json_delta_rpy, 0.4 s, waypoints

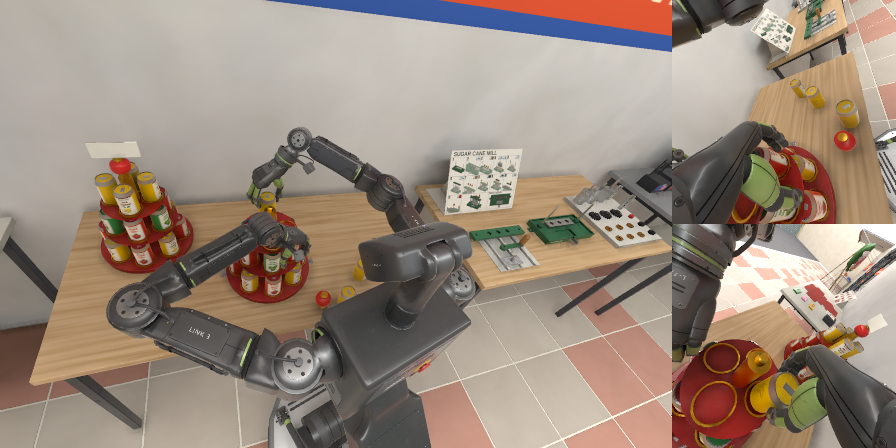R 555 68 285, 0 0 -100, 0 100 0, 45, tips 15 15 125, 24 75 125, 6 75 125, -10 43 57, -22 41 52. L 367 58 210, -1 0 -100, -34 94 1, 63, tips 15 -8 124, 24 -86 125, 6 -86 125, -10 -40 66, -21 -39 59. Base. Camera -124 352 972, 53 -46 -71, -50 -85 17

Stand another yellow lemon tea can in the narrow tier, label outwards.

{"right": {"position": {"x": 0.1, "y": -0.2, "z": -7.9}, "rotation": {"roll": 0.6, "pitch": -0.1, "yaw": 0.5}, "grip": 0.33, "thumb": {"thumb_x": -0.1, "thumb_y": 8.2, "thumb_z": -1.5}, "index": {"index_x": -0.5, "index_y": -3.7, "index_z": -0.7}, "middle": {"middle_x": -0.1, "middle_y": -3.4, "middle_z": -0.8}, "ring": {"ring_x": -0.1, "ring_y": -0.7, "ring_z": 0.7}, "little": {"little_x": 0.6, "little_y": -0.5, "little_z": 0.9}}, "left": {"position": {"x": -0.1, "y": 0.1, "z": 0.0}, "rotation": {"roll": 0.1, "pitch": 0.0, "yaw": 0.0}, "thumb": {"thumb_x": 0.1, "thumb_y": 0.2, "thumb_z": 0.1}, "index": {"index_x": 0.0, "index_y": -0.7, "index_z": 0.0}, "middle": {"middle_x": 0.0, "middle_y": -0.2, "middle_z": -0.1}, "ring": {"ring_x": 0.0, "ring_y": 0.0, "ring_z": 0.1}, "little": {"little_x": 0.1, "little_y": -0.4, "little_z": 0.0}}, "base": {"forward": 0.2, "left": 0.8, "turn_left": 0.0}}
